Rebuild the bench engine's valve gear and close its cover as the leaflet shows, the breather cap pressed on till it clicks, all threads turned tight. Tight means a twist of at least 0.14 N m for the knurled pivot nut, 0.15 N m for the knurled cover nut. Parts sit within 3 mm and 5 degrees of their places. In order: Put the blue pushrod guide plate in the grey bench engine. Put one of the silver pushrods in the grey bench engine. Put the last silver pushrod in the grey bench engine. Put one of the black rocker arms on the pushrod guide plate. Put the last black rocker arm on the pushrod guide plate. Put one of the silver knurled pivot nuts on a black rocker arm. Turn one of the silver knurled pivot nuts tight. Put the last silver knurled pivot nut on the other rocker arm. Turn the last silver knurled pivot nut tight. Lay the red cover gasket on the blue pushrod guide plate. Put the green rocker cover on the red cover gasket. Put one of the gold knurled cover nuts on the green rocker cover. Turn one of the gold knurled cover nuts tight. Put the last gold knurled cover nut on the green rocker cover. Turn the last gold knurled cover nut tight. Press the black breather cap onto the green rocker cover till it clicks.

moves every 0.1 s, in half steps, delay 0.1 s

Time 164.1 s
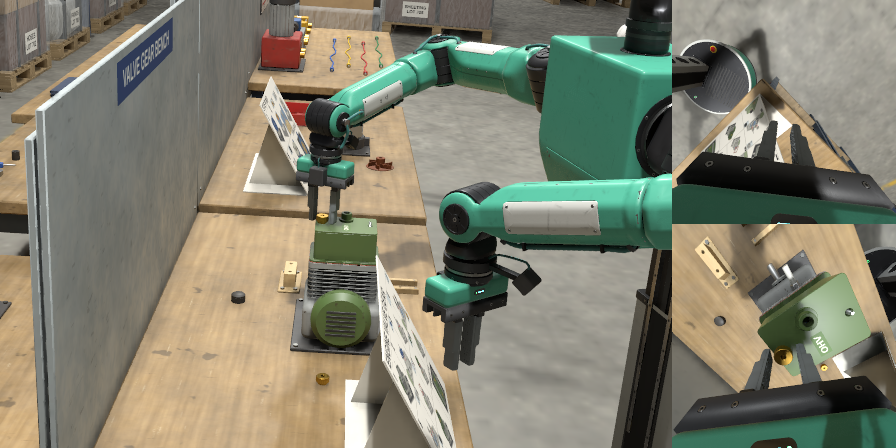C520 R504679734501600499589499455034e567604800 L550664549501600500418501442019e617583491

R500498500500494500500
R500498500500470500500
R503496499499442502500
R503496499499414502500
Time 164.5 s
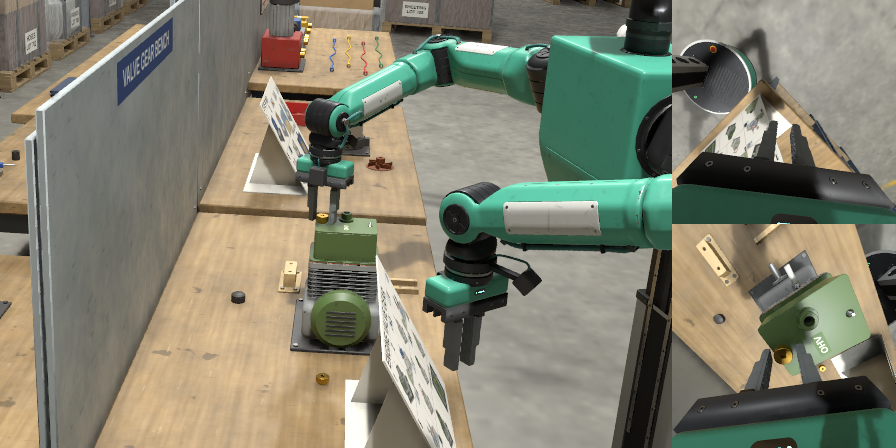C520 R504679734501600499593499464034e567604800 L550664549501600500418501442019e617583491

R502498501500394500500
R502498501500388500500
R503498499500386500500e496492500
R503498499500386500500
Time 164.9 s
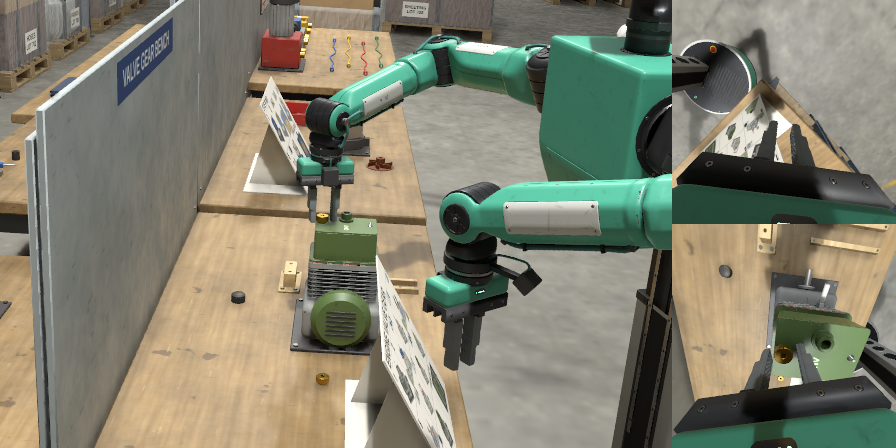C520 R504679734501600499593500537034e567604800 L550664549501600500418501442019e617583491

R502498501500386500500
R503500502500386500500
R503498499499386502500
R503496499499386502500
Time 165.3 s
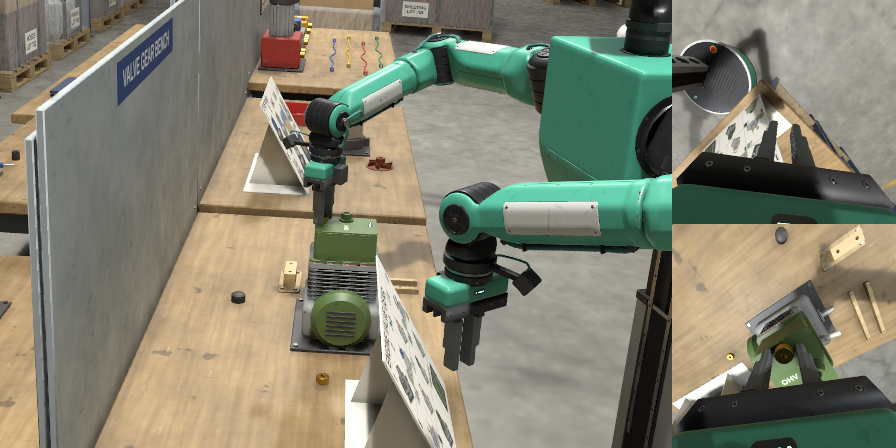C520 R504679734501600499531501595034e567603800 L550664549501600500418501442019e617583491

R502498501500386500500
R500498500500386500500
R501498498500386500500e494492499
R503498499500386500500
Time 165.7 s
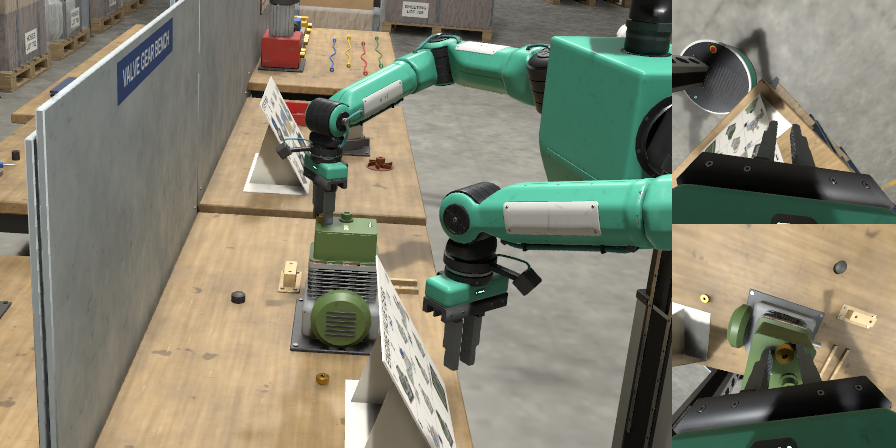C520 R504679734501600499447502585034e567603800 L550664549501600500418501442019e617583491

R503498499499386502500
R503498499500386500500
R502498501500386500500
R502498501500384500500
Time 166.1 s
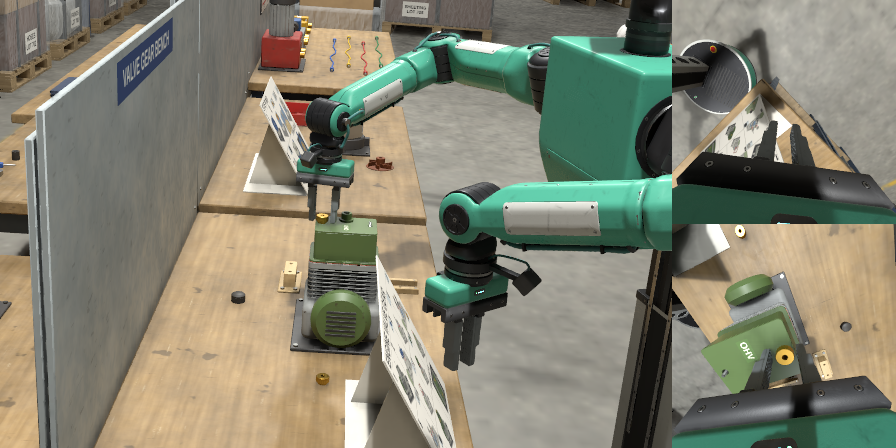C520 R504679734501600499401501513034e567602800 L550664549501600500418501442019e617583491

R502498501500386500500
R503498499500386500500
R503498499500386500500
R503498499500386500500e493496496
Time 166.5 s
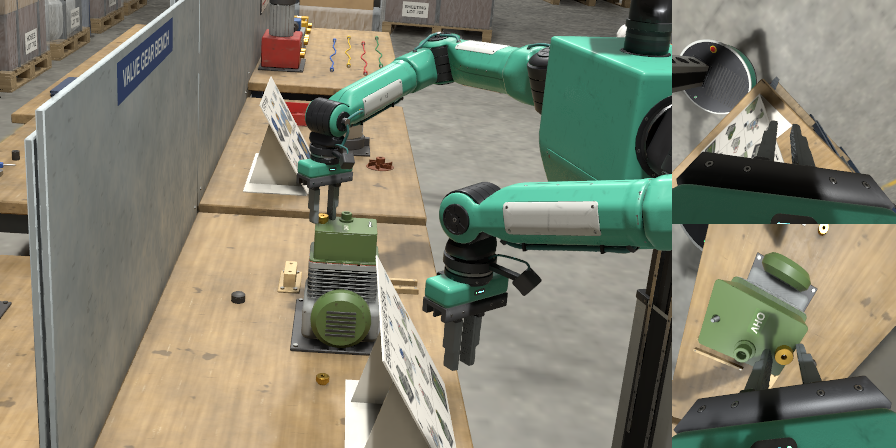C520 R504679734501600499427500432034e567603800 L550664549501600500418501442019e617583491

R502498501500386500500
R502498501500386500500
R503500499500390500500
R503498499500404500500
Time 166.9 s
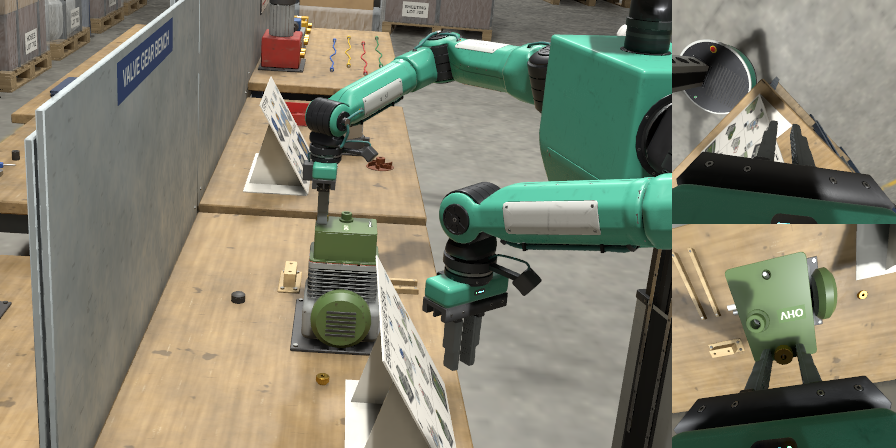C520 R504679734501600499505499400034e567602800 L550664549501600500418501442019e617582491

R503498499500428500466
R502498501500460500500
R502498501500486500500
hold
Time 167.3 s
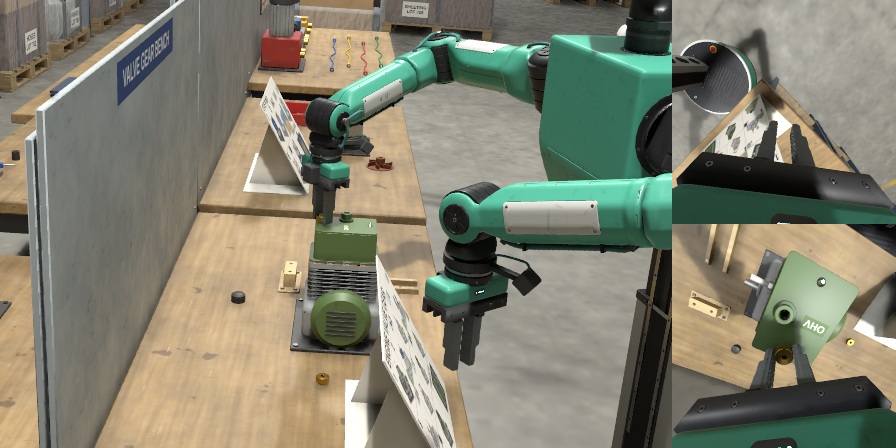C520 R504679734501600499557499418025e567602800 L550664549501600500418501442019e617582491

hold
hold
R504498498500530500500
R504498498500562500500
R504498498500588500500e496494500
